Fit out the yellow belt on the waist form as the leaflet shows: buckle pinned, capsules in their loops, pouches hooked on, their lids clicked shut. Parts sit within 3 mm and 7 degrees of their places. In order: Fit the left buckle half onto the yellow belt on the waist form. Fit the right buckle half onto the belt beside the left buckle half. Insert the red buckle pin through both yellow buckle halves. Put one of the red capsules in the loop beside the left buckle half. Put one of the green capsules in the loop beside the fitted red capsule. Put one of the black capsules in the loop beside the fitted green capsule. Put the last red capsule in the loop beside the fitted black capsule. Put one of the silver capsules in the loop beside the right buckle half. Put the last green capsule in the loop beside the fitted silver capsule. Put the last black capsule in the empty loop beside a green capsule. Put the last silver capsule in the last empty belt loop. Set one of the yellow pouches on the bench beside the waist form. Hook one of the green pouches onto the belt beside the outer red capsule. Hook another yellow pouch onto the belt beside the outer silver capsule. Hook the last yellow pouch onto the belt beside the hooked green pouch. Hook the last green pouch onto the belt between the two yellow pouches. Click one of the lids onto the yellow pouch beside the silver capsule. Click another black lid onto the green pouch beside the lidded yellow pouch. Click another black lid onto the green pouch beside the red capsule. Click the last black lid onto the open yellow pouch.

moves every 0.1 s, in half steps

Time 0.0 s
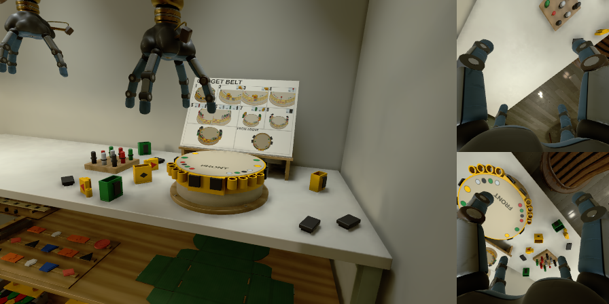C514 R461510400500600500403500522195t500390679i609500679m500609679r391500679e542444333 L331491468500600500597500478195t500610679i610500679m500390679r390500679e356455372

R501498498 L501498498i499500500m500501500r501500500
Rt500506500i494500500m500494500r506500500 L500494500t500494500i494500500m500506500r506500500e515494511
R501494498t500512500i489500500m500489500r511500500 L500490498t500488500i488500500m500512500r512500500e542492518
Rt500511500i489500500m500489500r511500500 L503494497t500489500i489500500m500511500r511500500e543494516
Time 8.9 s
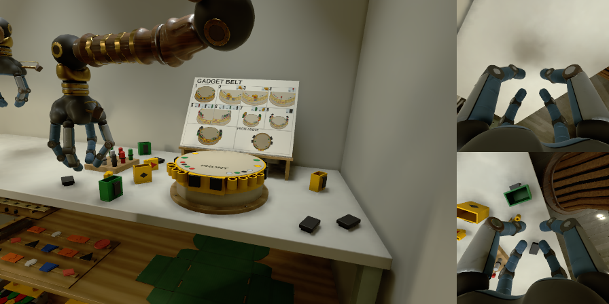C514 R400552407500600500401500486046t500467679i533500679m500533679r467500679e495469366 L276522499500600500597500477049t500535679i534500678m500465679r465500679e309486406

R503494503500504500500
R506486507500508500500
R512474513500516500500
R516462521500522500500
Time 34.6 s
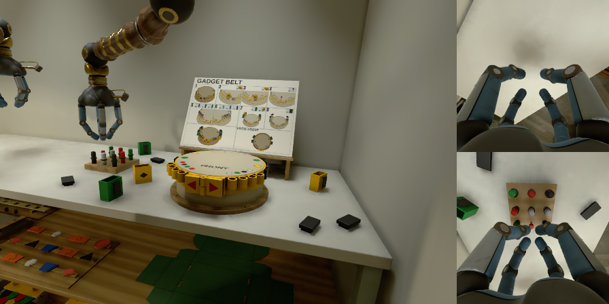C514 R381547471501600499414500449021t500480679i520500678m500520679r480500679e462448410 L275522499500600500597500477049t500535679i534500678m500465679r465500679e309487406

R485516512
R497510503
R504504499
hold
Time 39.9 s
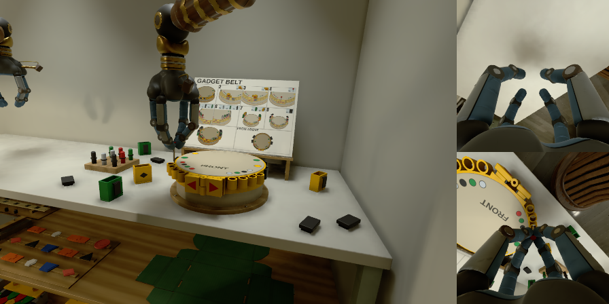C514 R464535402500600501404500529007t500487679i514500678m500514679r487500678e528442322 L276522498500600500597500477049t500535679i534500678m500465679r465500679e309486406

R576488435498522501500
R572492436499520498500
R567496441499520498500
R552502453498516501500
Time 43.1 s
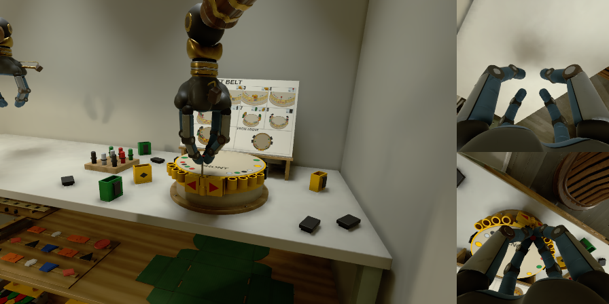C514 R485539384500600500413500548007t500487678i514500678m500514679r487500678e529436295 L276522498500600500597500477049t500535679i534500678m500465679r465500679e309486406

R499496498
R499488498
R499482496
R497482497
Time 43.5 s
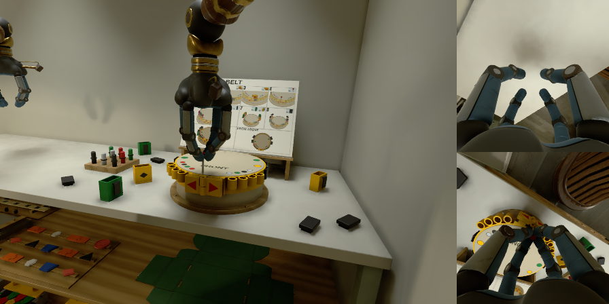C514 R485536384500600500413500549008t500487679i514500678m500514679r487500678e529435295 L276522499500600500597500477049t500535679i534500678m500465679r465500679e309486406

R498486499
R498492499
R498496499
hold
hold
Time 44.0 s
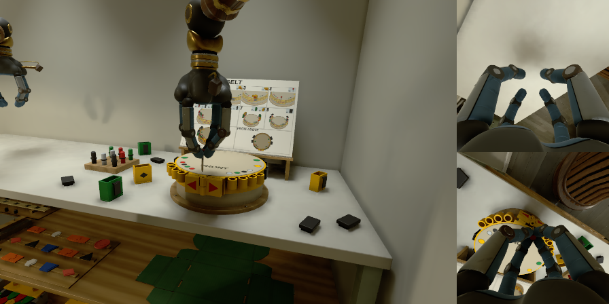C514 R485535384500600500413500549008t500487679i514500678m500514679r487500678e530434295 L276522499500600500597500477049t500535679i534500678m500465679r465500679e309486406

hold
R499500496
R501504496
R500508494
R500510494
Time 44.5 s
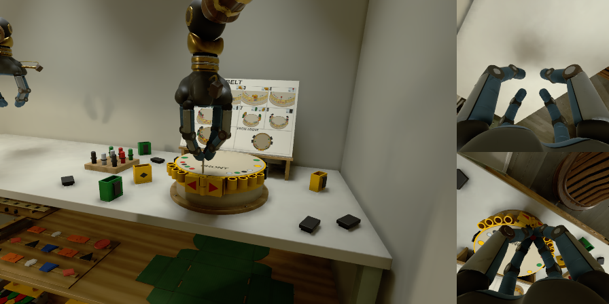C514 R485536384500600500413500548008t500487679i514500678m500514679r487500678e529434295 L276522498500600500597500477049t500535679i534500678m500465679r465500679e309486406

R501512496
R499514496
R497510497
R498506499
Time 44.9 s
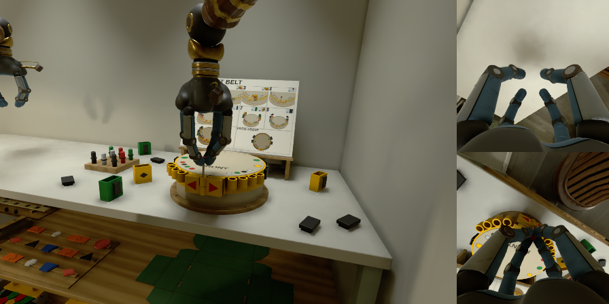C514 R485539383500600500413500549008t500487679i514500678m500514679r487500678e529435294 L276522498500600500597500477049t500535679i534500678m500465679r465500679e309486406

hold
hold
hold
R498504499
R499508498
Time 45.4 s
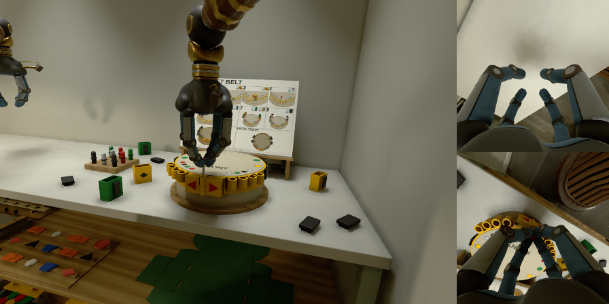C514 R485540383500600500413500549008t500487679i514500678m500514679r487500678e529436294 L276522498500600500597500477049t500535679i534500678m500465679r465500679e309486406

R499516498
R498524499t500509495i488500493m500486492r512500493
R498526499t500503499i496500498m500495498r504500498
R498524499t500499500i501500500m500501500r499500500
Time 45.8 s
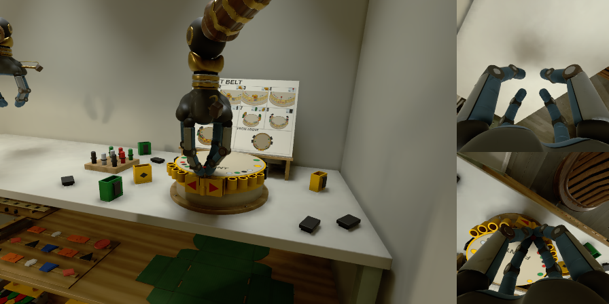C514 R486546383500600500413500549009t500486679i515500679m500515679r486500679e528438295 L276522499500600500597500477049t500535679i534500678m500465679r465500679e309486406

R497518497t500499500i501500500m500501500r499500500
R497510497t500498499i502500499m500501499r499500499
R499504498t500498500m500502500r498500500
R499504498t500495500i504500500m500505500r496500500
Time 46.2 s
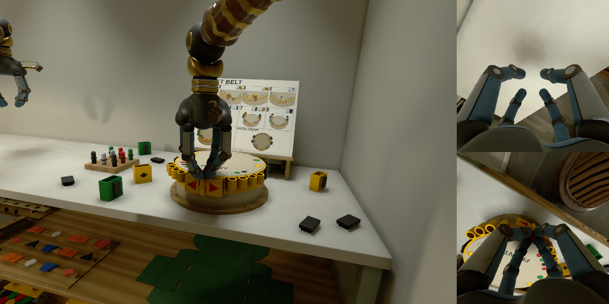C514 R485547383500600500413500548012t500484678i517500678m500516678r484500678e527439295 L276522498500600500597500477049t500535679i534500678m500465679r465500679e309486406

Rt500494501m500506501r495500501
Rt500493501m500507501r497500500
Rt500493502
R498500499m500506502
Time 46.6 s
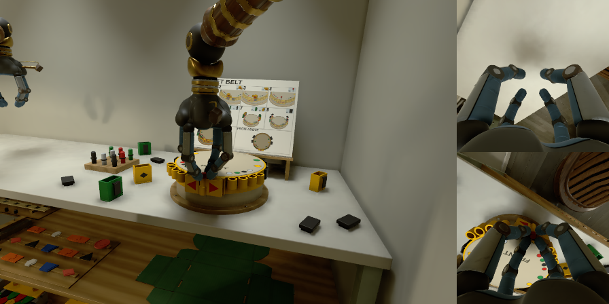C514 R485548383500600500413500548020t500480678i520500678m500520677r480500678e527439295 L276522499500600500597500477049t500535679i534500678m500465679r465500679e309486406

R496492501t500495502m500506502
R491484504500498500500t500494502i502500500m500506502r498500500
R478476518500492500500t500499501m500502501e505504526
R464474534500486500500t500502500m500498500
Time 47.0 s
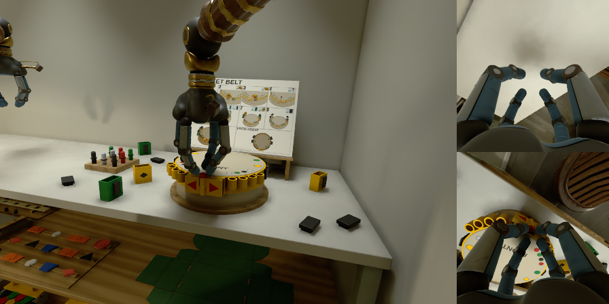C514 R482544386500600500411500545030t500475680i522500678m500525679r479500678e528439297 L276522498500600500597500477049t500535679i534500678m500465679r465500679e309486406

R443482552500480500500t500503499
R430490566500476500500
R424496572500474500500
R422498572500474500500
